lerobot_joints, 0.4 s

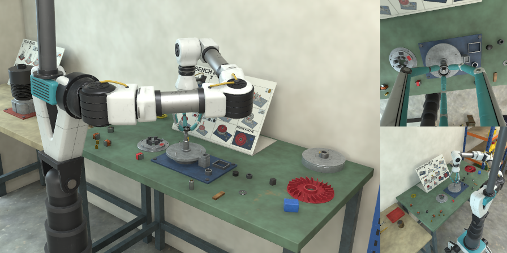R joints 95 45 -79 109 -86 101 6, 458 -125 140, 0 0 -100, -53 -85 0, 28, tips 0 -19 198, 18 11 199, -18 11 199. Torso joints 314. Base. Camera -632 -1268 791, 64 66 -38, 72 -69 1
{"j1.pos": 95.1, "j2.pos": 44.7, "j3.pos": -79.4, "j4.pos": 108.6, "j5.pos": -85.5, "j6.pos": 100.8, "j7.pos": 6.2, "grip.pos": 16, "thumb_x.pos": 0.0, "thumb_y.pos": -18.9, "thumb_z.pos": 198.3, "index_x.pos": 18.0, "index_y.pos": 10.6, "index_z.pos": 198.8, "middle_x.pos": -17.9, "middle_y.pos": 10.6, "middle_z.pos": 198.9, "t1.pos": 313.6, "forward.pos": 0.0, "left.pos": 0.0, "turn_left.pos": 0.0}

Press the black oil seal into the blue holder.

{"j1.pos": 93.9, "j2.pos": 44.9, "j3.pos": -80.0, "j4.pos": 109.3, "j5.pos": -87.0, "j6.pos": 99.7, "j7.pos": 6.4, "grip.pos": 7, "thumb_x.pos": 0.0, "thumb_y.pos": -6.7, "thumb_z.pos": 194.5, "index_x.pos": 1.8, "index_y.pos": 1.2, "index_z.pos": 192.5, "middle_x.pos": -1.6, "middle_y.pos": 1.2, "middle_z.pos": 192.3, "t1.pos": 313.7, "forward.pos": 0.0, "left.pos": 0.0, "turn_left.pos": 0.0}
